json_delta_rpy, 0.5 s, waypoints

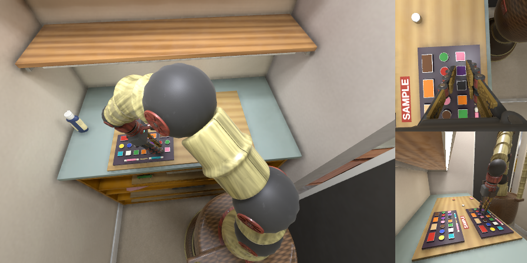R 459 246 53, -6 -35 -94, -98 18 0, 24. Camera 44 176 780, 52 -15 -84, -28 -96 0

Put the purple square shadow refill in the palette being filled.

{"arm": {"position": {"x": -0.6, "y": -2.0, "z": -3.7}, "rotation": {"roll": 0.1, "pitch": 0.0, "yaw": 0.0}, "grip": 0.26}}
